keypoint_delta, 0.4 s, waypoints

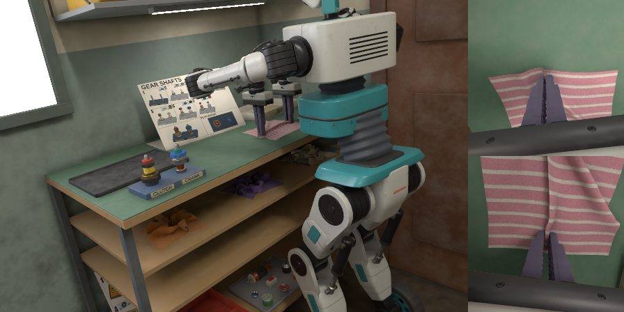R 192 415 1648, 0 100 0, -64 0 77, 9. L 58 412 1503, 0 100 0, -66 0 75, 3. Base. Camera 429, -4 31 95, 99 14 0

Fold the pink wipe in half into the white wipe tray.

R500498501498500503503500496 L499496501498500503504500496
